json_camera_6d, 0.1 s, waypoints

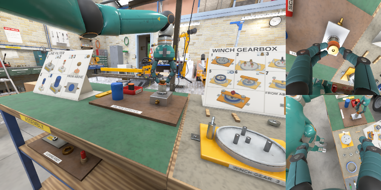R 262 -252 -70, -50 63 59, 59 -25 77, 126, tips 0 -75 146, 12 74 147, -12 74 147. L 92 -71 512, 0 96 29, 99 3 -12, 28, tips 0 23 145, 12 -22 147, -12 -22 146. Base. Head 46 17. Camera 205, 0 -95 -30
{"right": {"position": [0.262, -0.252, -0.070], "rotation": [-0.630, -0.734, 0.252, 0.593, -0.246, 0.767], "gripper": 0.126, "thumb": [0.000, -0.075, 0.146], "index": [0.012, 0.074, 0.147], "middle": [-0.012, 0.074, 0.147]}, "left": {"position": [0.092, -0.071, 0.512], "rotation": [0.122, -0.292, 0.949, 0.993, 0.033, -0.117], "gripper": 0.028, "thumb": [0.000, 0.023, 0.145], "index": [0.012, -0.022, 0.147], "middle": [-0.012, -0.022, 0.146]}, "base": [0.000, 0.000, 0.000], "head": [0.801, 0.304]}

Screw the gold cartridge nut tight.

{"right": {"position": [0.262, -0.253, -0.070], "rotation": [-0.630, -0.734, 0.255, 0.595, -0.245, 0.765], "gripper": 0.126, "thumb": [0.000, -0.075, 0.146], "index": [0.012, 0.074, 0.147], "middle": [-0.012, 0.074, 0.147]}, "left": {"position": [0.092, -0.072, 0.512], "rotation": [-0.675, -0.217, 0.705, 0.738, -0.206, 0.643], "gripper": 0.027, "thumb": [0.000, 0.021, 0.145], "index": [0.012, -0.020, 0.147], "middle": [-0.012, -0.020, 0.146]}, "base": [0.000, 0.000, 0.000], "head": [0.799, 0.303]}
